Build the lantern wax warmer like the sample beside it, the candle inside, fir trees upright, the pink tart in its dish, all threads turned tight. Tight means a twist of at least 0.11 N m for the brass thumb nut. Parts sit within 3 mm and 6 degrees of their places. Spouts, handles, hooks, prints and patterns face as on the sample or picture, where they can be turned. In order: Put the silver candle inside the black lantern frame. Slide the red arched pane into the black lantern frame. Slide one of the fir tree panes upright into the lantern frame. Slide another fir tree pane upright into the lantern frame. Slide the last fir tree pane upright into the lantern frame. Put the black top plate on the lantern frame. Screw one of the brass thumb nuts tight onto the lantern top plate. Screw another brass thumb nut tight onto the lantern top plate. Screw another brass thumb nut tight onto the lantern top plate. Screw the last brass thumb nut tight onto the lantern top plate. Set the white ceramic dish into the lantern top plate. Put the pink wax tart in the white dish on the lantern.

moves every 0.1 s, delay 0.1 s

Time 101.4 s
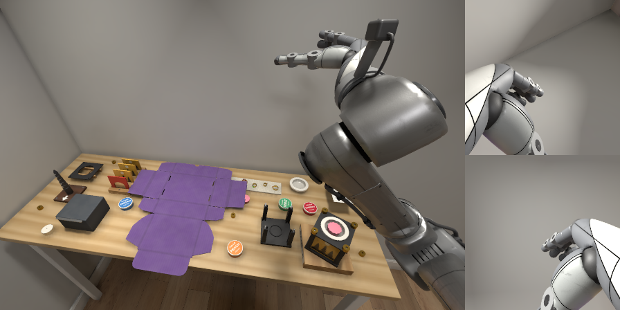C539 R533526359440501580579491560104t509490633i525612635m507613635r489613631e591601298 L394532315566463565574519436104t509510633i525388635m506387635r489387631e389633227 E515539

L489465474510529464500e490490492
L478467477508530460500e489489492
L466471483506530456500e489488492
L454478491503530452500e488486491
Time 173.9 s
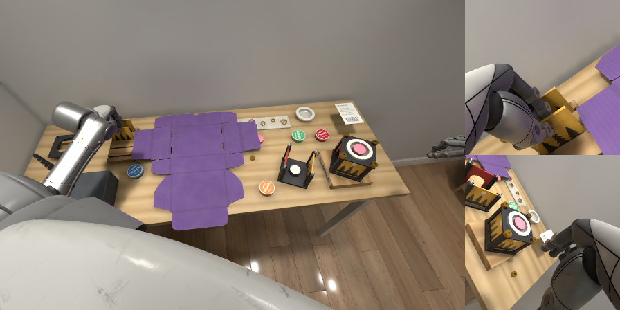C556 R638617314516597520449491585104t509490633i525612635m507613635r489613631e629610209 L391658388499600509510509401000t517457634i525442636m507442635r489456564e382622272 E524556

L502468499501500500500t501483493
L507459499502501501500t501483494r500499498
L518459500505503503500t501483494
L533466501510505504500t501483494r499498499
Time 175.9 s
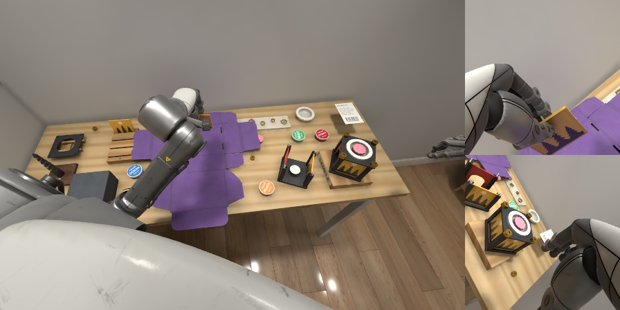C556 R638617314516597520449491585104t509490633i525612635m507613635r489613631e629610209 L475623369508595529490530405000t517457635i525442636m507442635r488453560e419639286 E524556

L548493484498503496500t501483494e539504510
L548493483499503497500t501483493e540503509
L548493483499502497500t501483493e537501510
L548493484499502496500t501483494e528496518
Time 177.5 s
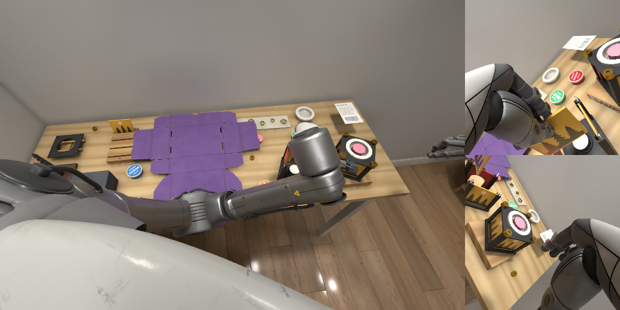C556 R637617314516597520449491585104t509490633i525612635m507613635r489613631e628610209 L552632339505599511470512405000t517457634i525441636m507442635r488453560e472636297 E524556

Lt501483493e501500501
Lt501483493
Lt501483494
Lt501483494
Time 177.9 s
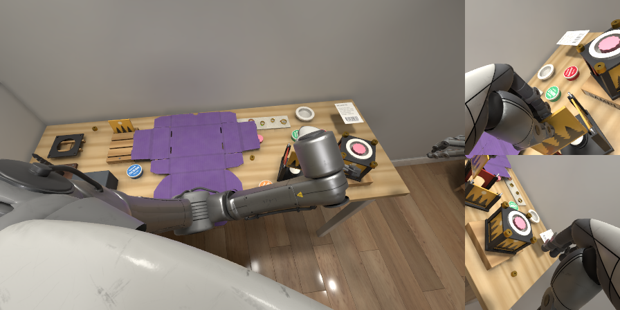C556 R638617314516597520449491585104t509490633i525612635m507613635r489613631e629610209 L553633338503599510469511406000t517457634i525441636m507442635r488453560e472636297 E524556

Lt500483494
L497499500t500483494
Lt500483494
Lt500483494
Lt500483494
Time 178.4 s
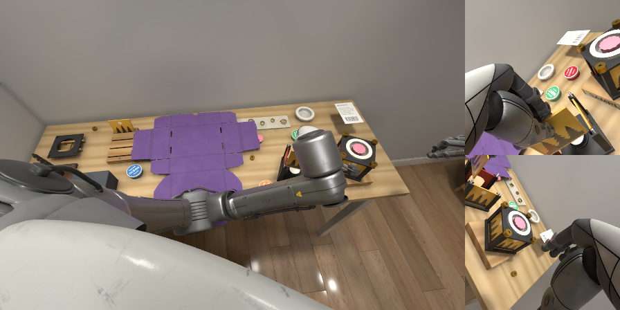C556 R638617314516597520449491585104t509490633i525612635m507613635r489613631e629610209 L553633338503599510469511406000t517457635i525441636m507442635r488453560e472636297 E524556

Lt500483493
L499500499t500483493
L500502498501501499500t500483493
L500504497503503498500t500483494
L499506498t500483494
L499507499t500483494
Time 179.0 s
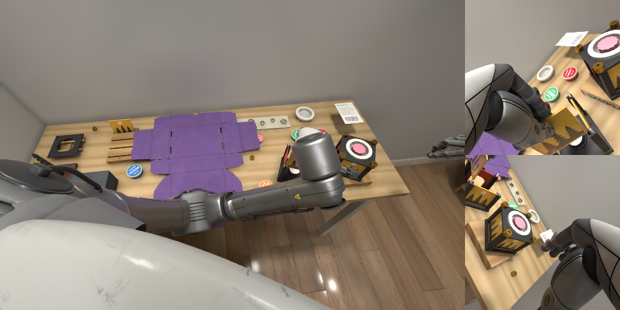C556 R638617314516597520449491585104t509490633i525612635m507613635r489613631e628610209 L553635338505599512467513407000t517457634i525441636m507442635r488453560e470636296 E524556

L499509500t500483494
L499511500t500483494
L499516500t500483494
L498523499t500483494
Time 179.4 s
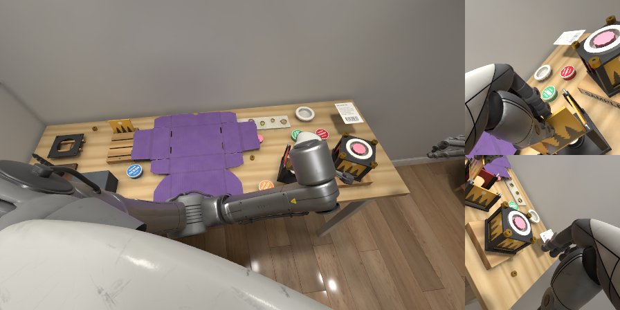C556 R638617314516597520449491585104t509490633i525612635m507613635r489613631e629610209 L553639338505599512466513407000t517457635i525441636m507442635r488453560e468637295 E524556

L498526499t500483494e488504496
L499526500t500483493e489503498
L499522500t500483493
L498517499t500483493
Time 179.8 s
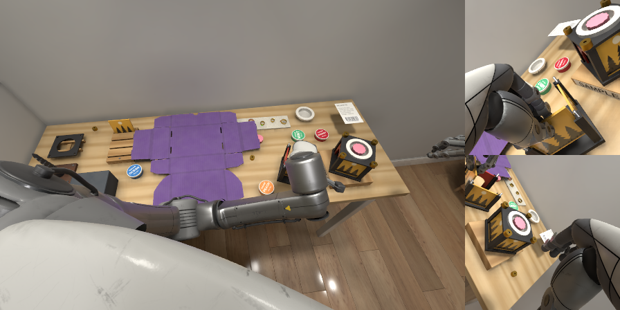C556 R638617314516597520449491585104t509490633i525612635m507613635r489613631e629609209 L553650338505599513466513407000t517457635i525441636m507442635r488453560e463639293 E524556

L498511499t500484494
L499507499t500484494
L499503500t500484494
L499500500t500484494
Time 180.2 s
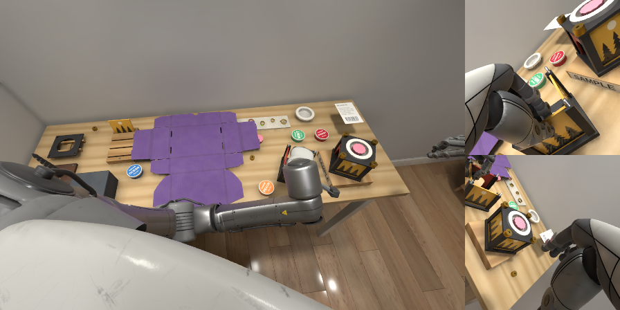C556 R638617314516597520449491585104t509490633i525612635m507613635r489613631e629610209 L553656338505599512466513407000t517457634i525441636m507442635r488453560e461640292 E524556

Lt500484494
Lt500484494
Lt500488496i499506498m499505498
Lt500496499i500502499m500502499
Lt500501500i500499500m500499500
hold
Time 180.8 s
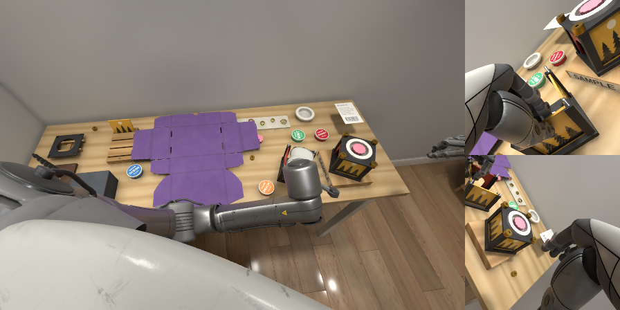C556 R638617314516597520449491585104t509490633i525612635m507613635r489613631e629610209 L553656338505599512466513407000t517457635i526441636m507442635r488453560e461640292 E524556

Li500499500m500499500
Lt500501500i500499500m500499500
Lt500503500i500497500m500497500
Lt499507500i499494500m500494500r500501503
Li500495500r501503506
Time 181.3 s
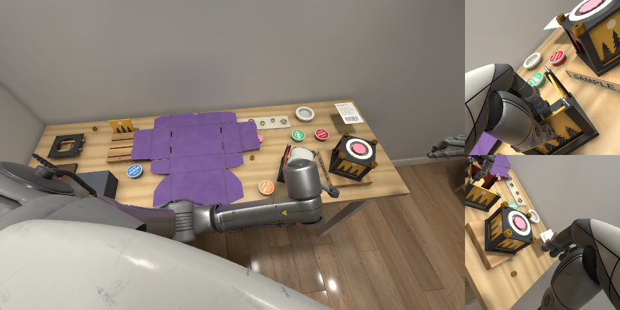C556 R638617314516597520449491585104t509490633i525612635m507613635r489613631e629610209 L553656338505599512466513407006t517460635i526438636m507438635r488453560e461640292 E524556

Lt499504500r501503507
Lt500501500r501502507
Lr500500505
hold
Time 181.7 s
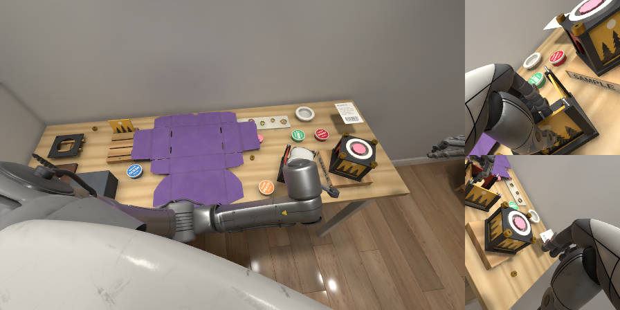C556 R638617314516597520449491585104t509490633i525612635m507613635r489613631e629610209 L553656338505599512466513407015t516465635i526434636m507434636r490457569e461640292 E524556

Lr500500502
hold
hold
L499486499
L497472501
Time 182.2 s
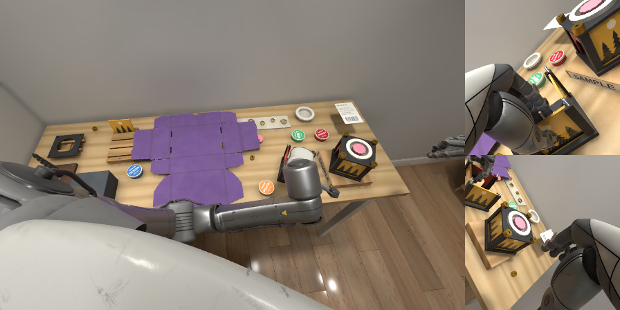C556 R638617314516597520449491585104t509490633i525612635m507613635r489613631e629609209 L553654338505599513466514407015t516465635i526434636m507434636r490457571e461640292 E524556

L490463508501498497500e503495511
L481461515503496494500
L470468524505495492500e478498516
L461478530506494490500e465499515
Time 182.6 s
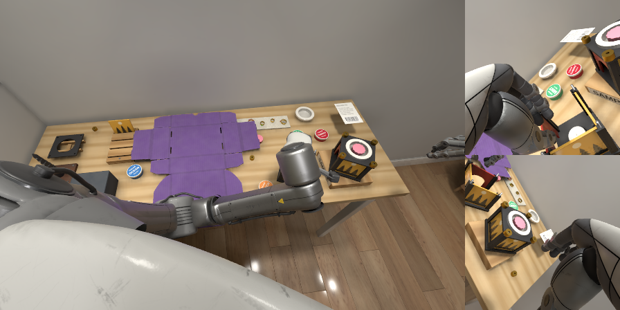C556 R637617314516597520449491585104t509490633i525612635m507613635r489613631e628610209 L548640343511598516471518406015t516465635i526434636m507434636r490457571e461639295 E524556

L455485529505494492500e460500508
L451490525504495495500e461500502
L449493521503495498500e460499500
L448495519503495500500e460497499
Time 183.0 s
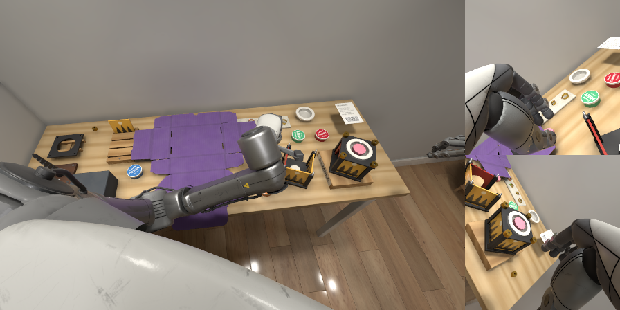C556 R638617314516597520449491585104t509490633i525612635m507613635r489613631e629609209 L529634356520595523481527406015t516465635i526434636m507434636r490457571e444639299 E524556

L448497517502496501500e459495498
L447498516501497502500e459494497
L446499515501497503500e459492496
L446499514502497503500e458490495
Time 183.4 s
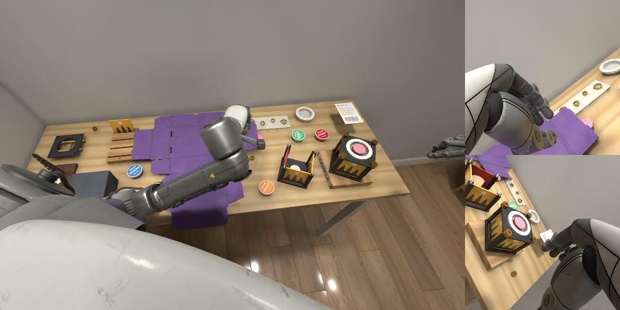C556 R638617314516597520449491585104t509490633i525612635m507613635r489613631e629610209 L503633365516595527486529405015t516465635i526434636m507434636r490457571e421636297 E524556

L446499514502497504500e459488493
L447500514501497504500e460486492
L447500514501496503500e460484491
L446500514501496503500
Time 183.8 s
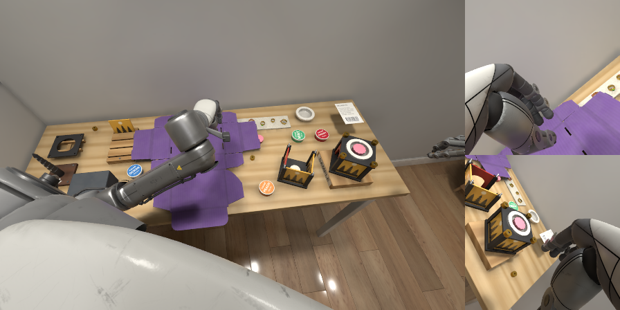C556 R638617314516597520449491585104t509490633i525612635m507613635r489613631e629610209 L483633371511595529488530405015t516465635i526434636m507434636r490457571e407632295 E524556

L446499514501497504500
L447499514501497504500
L448500514501497504500e466479487
L448500513502497504500e468477487
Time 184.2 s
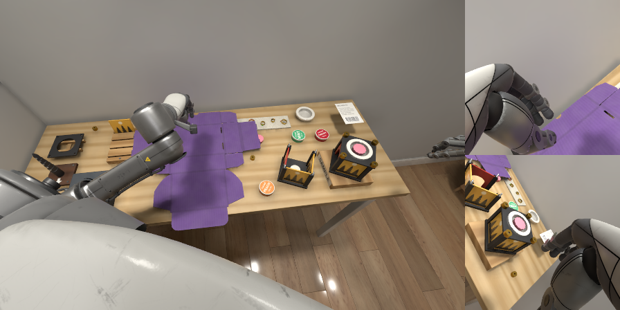C556 R638617314516597520449491585104t509490633i525612635m507613635r489613631e629610209 L460633378504595530491530405015t516465635i526434636m507434636r490457571e390624289 E524556

L447500513502497503500
L447500513501497503500
L447501514500496503500
L447501514500496503500
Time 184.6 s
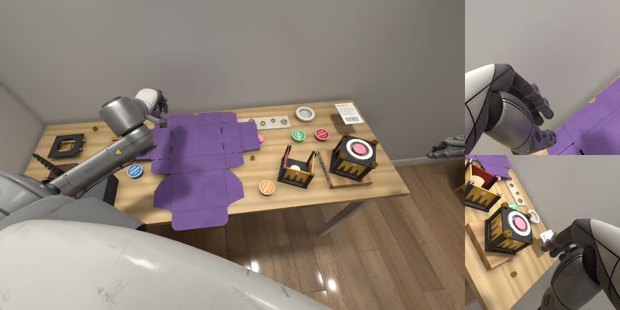C556 R638617314516597520449491585104t509490633i525612635m507613635r489613631e629610209 L436634384499595531493531405015t516465635i526434636m507434636r490457571e376614283 E524556

L447502513499496503500e480478492
L447504512498496502500
L447506512496496500500
L448508512494495499500
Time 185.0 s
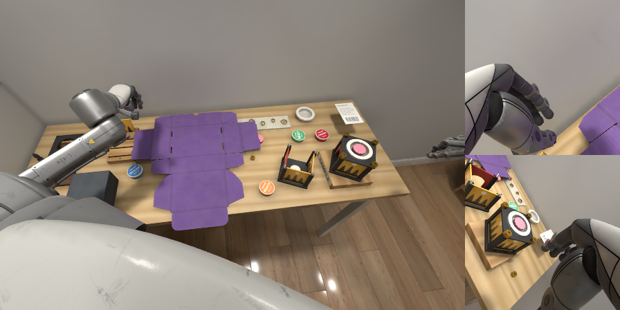C556 R638617314516597520449491585104t509490633i525612635m507613635r489613631e629610209 L413636391494596528498528404015t516465635i526434636m507434636r490457571e368604279 E524556

L449511512492494498500
L452514510490493496500e489476511
L462513507490494496500
L473509505493496497500
